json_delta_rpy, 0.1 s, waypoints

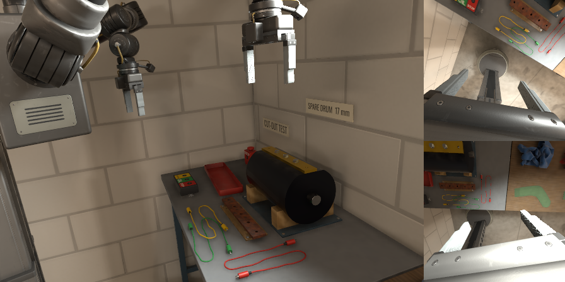R 476 -418 534, 0 0 -100, 0 -100 0, 110. L 313 49 447, 0 0 -100, 0 -100 0, 110. Base. Camera 20 -897 577, 51 82 -26, 84 -54 -9

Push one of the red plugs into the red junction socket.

{"right": {"position": {"x": -1.1, "y": -1.7, "z": 0.0}}, "left": {"position": {"x": 0.2, "y": 0.0, "z": 0.5}}, "base": {"forward": 32.2, "left": -2.2, "turn_left": -8.1}}
